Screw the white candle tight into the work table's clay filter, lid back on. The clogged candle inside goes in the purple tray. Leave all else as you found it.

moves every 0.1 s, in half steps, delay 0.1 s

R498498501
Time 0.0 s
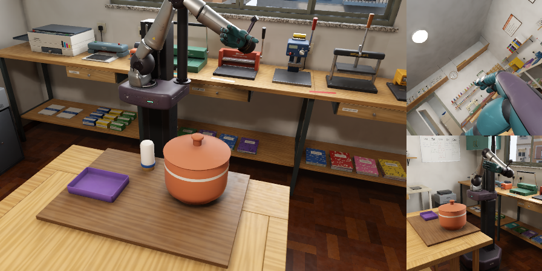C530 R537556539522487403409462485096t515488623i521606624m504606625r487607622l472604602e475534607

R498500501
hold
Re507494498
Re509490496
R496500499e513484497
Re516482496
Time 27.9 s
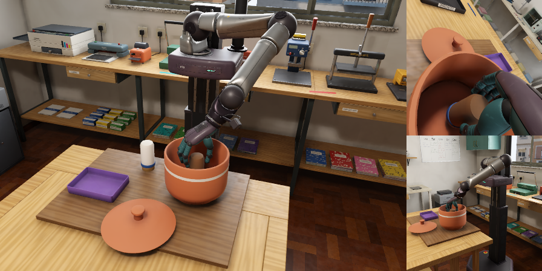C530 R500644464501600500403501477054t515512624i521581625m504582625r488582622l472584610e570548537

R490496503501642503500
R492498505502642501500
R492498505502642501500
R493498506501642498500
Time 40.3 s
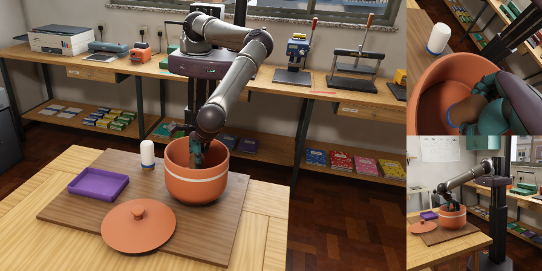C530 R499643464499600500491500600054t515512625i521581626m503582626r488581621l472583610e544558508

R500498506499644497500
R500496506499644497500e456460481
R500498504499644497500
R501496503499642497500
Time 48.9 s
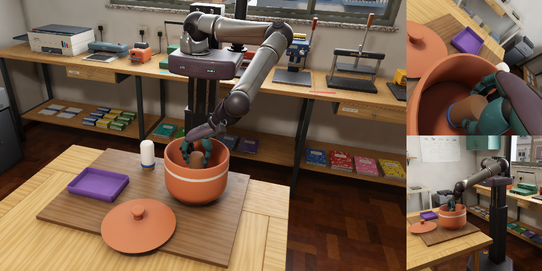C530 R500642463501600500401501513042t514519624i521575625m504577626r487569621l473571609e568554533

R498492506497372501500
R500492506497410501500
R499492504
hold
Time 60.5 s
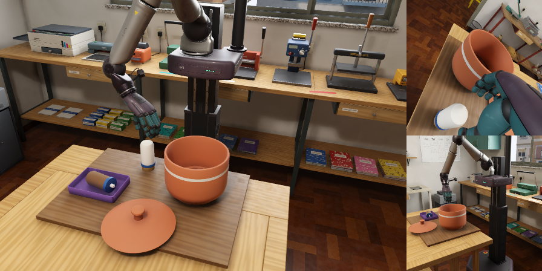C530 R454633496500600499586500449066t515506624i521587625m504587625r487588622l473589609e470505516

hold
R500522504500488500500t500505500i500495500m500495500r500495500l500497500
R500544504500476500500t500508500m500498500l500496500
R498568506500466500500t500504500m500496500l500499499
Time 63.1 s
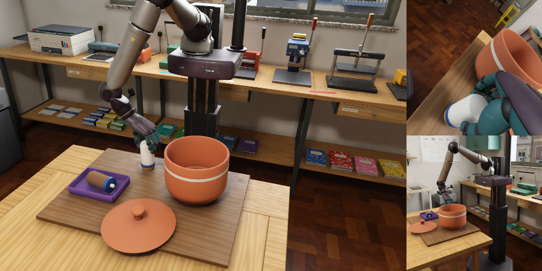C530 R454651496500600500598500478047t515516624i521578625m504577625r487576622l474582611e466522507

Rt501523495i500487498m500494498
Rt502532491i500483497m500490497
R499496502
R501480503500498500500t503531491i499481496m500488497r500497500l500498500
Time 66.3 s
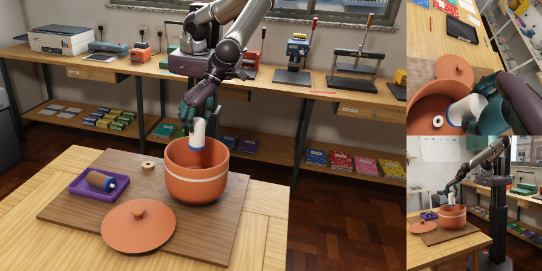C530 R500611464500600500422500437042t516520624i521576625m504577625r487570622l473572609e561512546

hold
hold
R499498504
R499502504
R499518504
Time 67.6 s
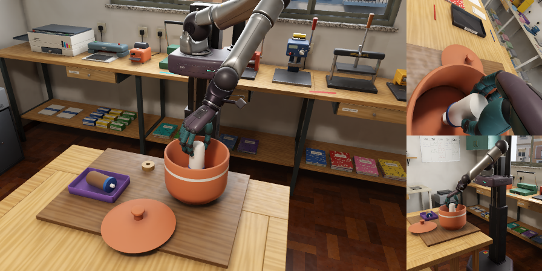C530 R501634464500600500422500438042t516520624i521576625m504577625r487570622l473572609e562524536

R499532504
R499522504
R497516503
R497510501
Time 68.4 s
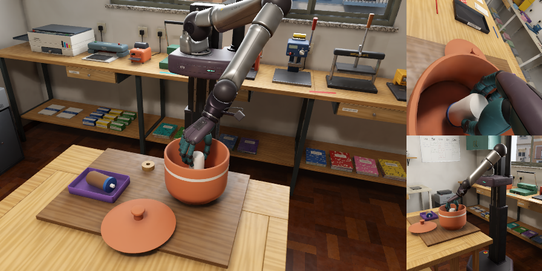C530 R501642464500600500422500438042t516520624i521576625m504577625r487570622l473572609e561529532

R496502499500578500500e569634543
R496502499500614500500
R496502499500632500500
R494500500499640502500
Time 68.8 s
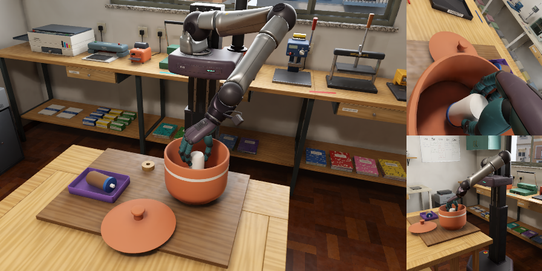C530 R500642464501600500406501467042t515519624i521576625m504577625r487570622l473572609e570544537

R493500502501642503500
R493500502502644501500
R494500504502644501500
R494500504501644498500
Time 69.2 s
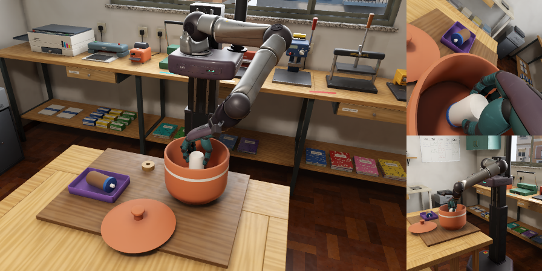C530 R500642464500600499411500545042t514519624i521576625m504577625r487570622l473572609e564558527

R495498507501642498500
R495498507501642498500t505531490m501488497
R497498507501644498500
R497498507501644498500
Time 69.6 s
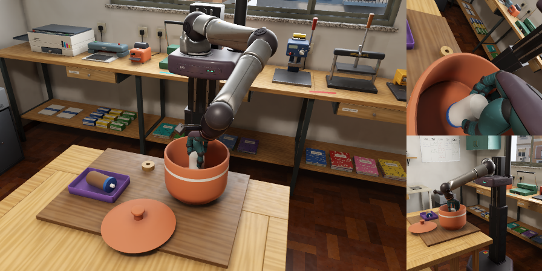C530 R499642464499600499471501596042t515519624i522576625m504577625r487570622l473572609e548558511

R499498508501644498500e424476457
R500498506501644498500e439472469
R502498507501644498500
R502498505499644497500
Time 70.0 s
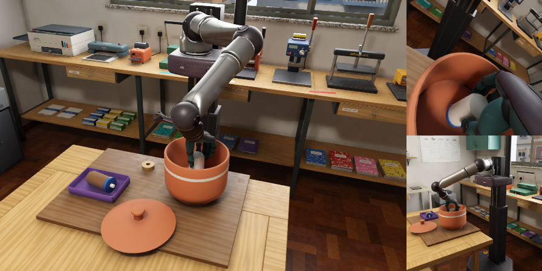C530 R499642465499600500550501586042t516520624i522576625m504577625r487570622l473572609e535554503

R502498505499644497500
R502498505499642497500e501446509
R505498504500642500500
R506498502500642500500
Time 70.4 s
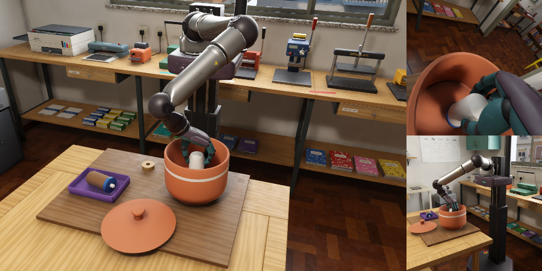C530 R499642465500600500598500521042t517519624i522576625m505577625r487570622l473572609e532546502

R504498501500642500500e537442533
R504498501498642499500
R504498500498640499500t502532491i498482496m500490498e560446552
R504498500498640499500
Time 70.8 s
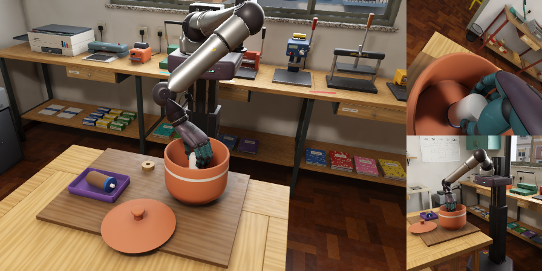C530 R500642465500600501582500443042t517519624i522576625m505576625r487570622l473572609e537536507

R503498497500640500500e574454570
R501498496499642502500
R501498496499642502500
R499498497499642502500
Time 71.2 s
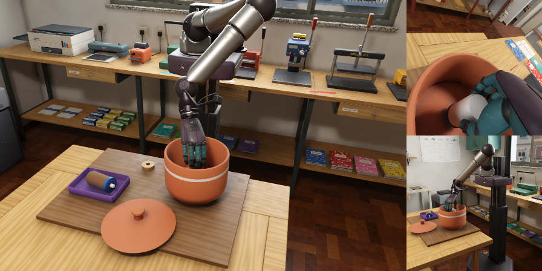C530 R500642465501600501515501401042t517518624i520575625m504576625r487570622l473572609e547528518

R499498497499642502500
R497498497499642502500t501533490i500483496
R497498497499640502500e499492504
R497498497500640500500
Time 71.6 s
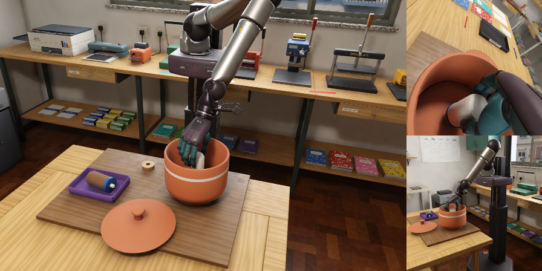C530 R500642464500600500438500422042t517518624i521575625m504576625r487570622l473572609e552521526

R496498499500640500500
R496498499502642501500
R496498500502642501500
R496498500502642501500
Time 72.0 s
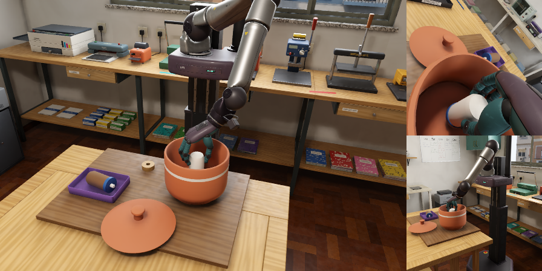C530 R500642464500600499400500492042t516519624i521575625m504576626r487570622l473572609e550523522

R495498502502640501500
R495498502501640498500
R495498502501640498500
R494498504501640498500
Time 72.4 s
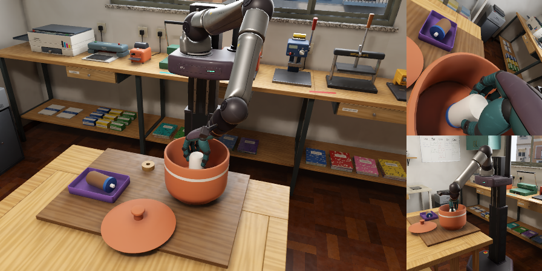C530 R499642464499600499426500567042t516519624i522575625m504576626r487570622l473572609e541532511

R496498505501640498500
R497498503501608498500
R497498503501564498500
hold
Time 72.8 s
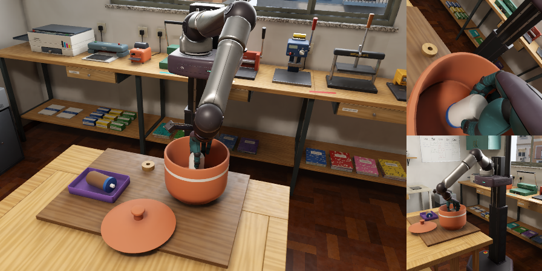C530 R499643464500600500495500600042t515519624i522575625m504576626r487570622l473572609e527537502

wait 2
R499498502500500500500t502529493i499485497
Rt501513498i499493499m500496499
Rt500499500i500501500m500501500
Rt500497500i500502500m500502500r500503500l500503500
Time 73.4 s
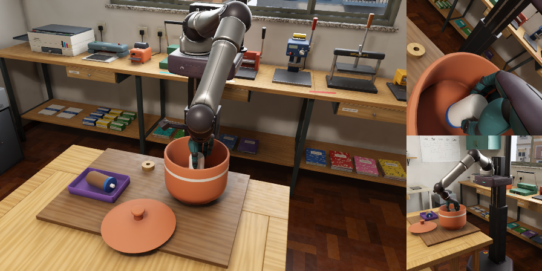C530 R499643464500600500506500600043t515518624i522575625m504577626r487570622l473572609e525537502

Rt500496500i500504500m500504500r500505500l500505500
Rt500493500i500506500m500506500r500511500l500508500
Rt500495500i499506500m500503500l500507500
Rt500498500i499501500m500500499l500506500
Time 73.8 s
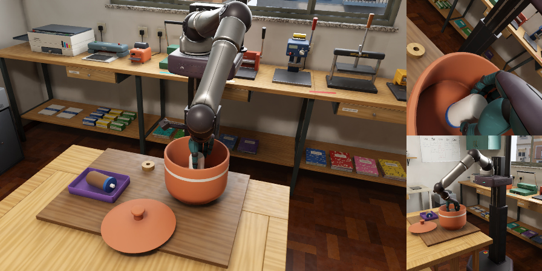C530 R499642464500600500506500600052t515514624i522580625m504581626r487576622l473578609e525537502

Rt500501500
R497500501500468500500i500498500m500499500
R497500501500424500500
R500500500500384500500t500501500
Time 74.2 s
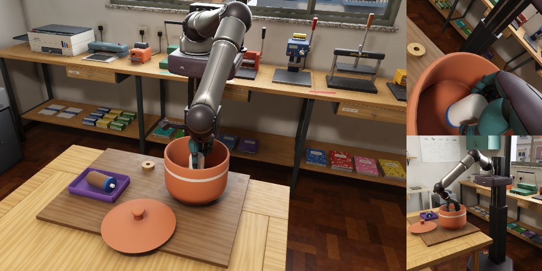C530 R499643464500600500503500600054t515512624i521581625m504581625r487582622l473583609e525537502

R503498499500366500500
R503496499500358500500
R502496501500356500500
R502496501499356502500
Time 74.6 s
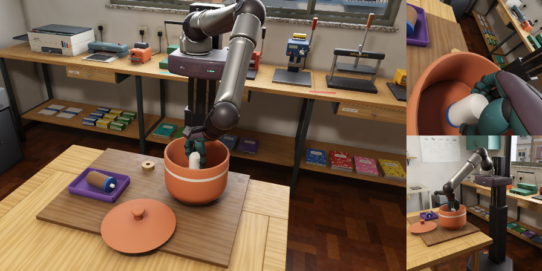C530 R499643464500600500438500578054t515512624i521581625m504581625r487582622l473583609e538534509

R503496503499356502500
R503498503499358502500
R503498503499358502500
R503498503499358502500
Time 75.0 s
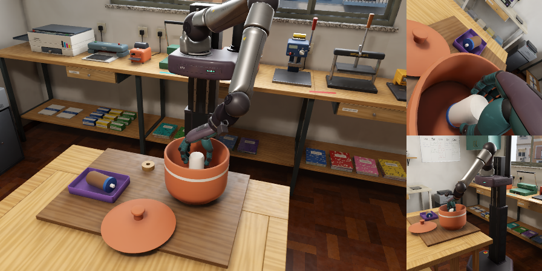C530 R500643463500600500400500508054t515513624i521581625m504581625r487582622l473583609e549525520

R504496506500356500500
R505498508500356500500
R505498510498356499500e511516500
R502498511498358499500e503536480
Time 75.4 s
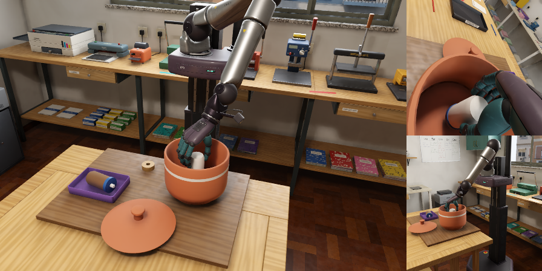C530 R500643463500600501426500432054t515513624i521581625m504581625r487582622l473583609e552521526

R502498511501358498500e486548458
R500498511501358498500e463552439
R498500512501358498500e443550430
R496498511499358497500e432554426
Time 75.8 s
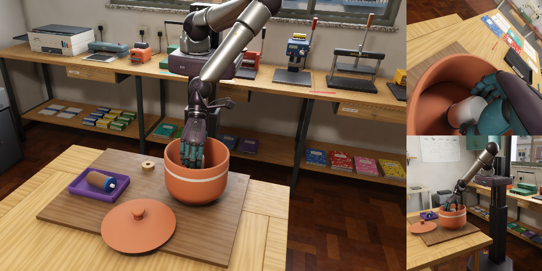C530 R501643464499600500499500400054t515513624i521581625m504581625r487582622l473583609e550527521

R494498511499358497500e428554430
R493498508501358496500e432558436
R493498508501358498500e439558447
R491498507501358498500e447562455
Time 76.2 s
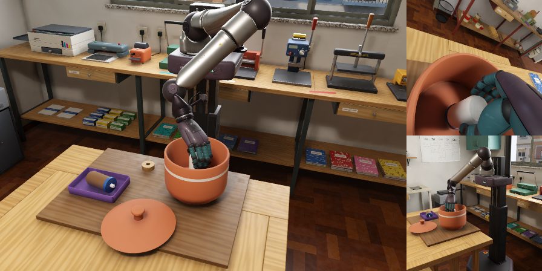C530 R501643465499600500572500431054t515512624i521581625m504581625r487582622l473583609e540535509

R491498507501358498500e458560465
R490498505503358499500e469560474
R490498503503358499500e481558482
R491498501503358499500e493560489
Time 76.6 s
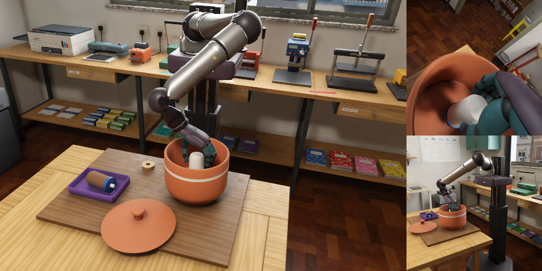C530 R500643465499600499600501505054t515513624i521581625m504581625r487582622l473583609e533545503

R493498502503358499500e501540496
R496498500502358501500
R496498499500358500500
R497500497500358500500
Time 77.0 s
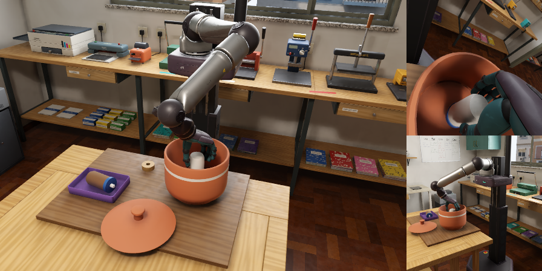C530 R499643465500600500564500577054t515513624i521581625m504581625r487582622l473583609e533552502

R500498496500358500500
R501498498499360502500
R501498498499360502500
R503498499499358502500e604514581
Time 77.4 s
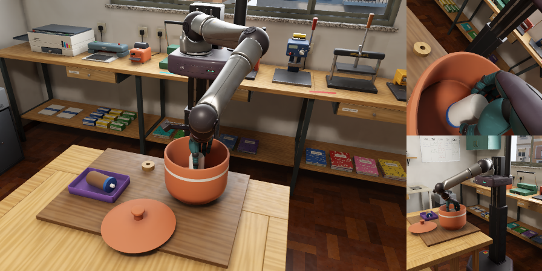C530 R499643464501600500488501599054t515513624i521581625m504581625r487582622l473583609e544556508

R503498499501358503500
R502498501499358502500
R502498501499358502500
R501496503499358502500
